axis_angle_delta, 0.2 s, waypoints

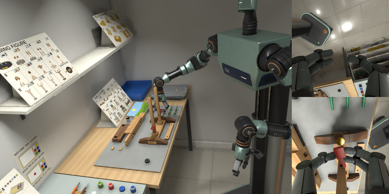R 384 -542 106, 9 8 -99, -80 59 -2, 14, tips 0 -17 129, 12 15 130, -12 14 130. L 306 279 178, 7 -4 -100, 83 55 3, 32, tips 0 25 130, 12 -24 131, -12 -24 131. Base. Camera 843 981 992, -21 -88 -42, -94 30 -15

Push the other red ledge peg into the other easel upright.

right position: -0.3 -0.3 0.1; gripper: 0.0; thumb: 0.0 0.6 -0.3; index: 0.0 -0.7 -0.2; middle: 0.0 -0.5 -0.2
left position: 0.0 0.0 0.0; thumb: 0.0 0.1 0.0; index: 0.0 0.0 0.0; middle: 0.0 0.0 0.0
base: 0.0 0.0 0.0
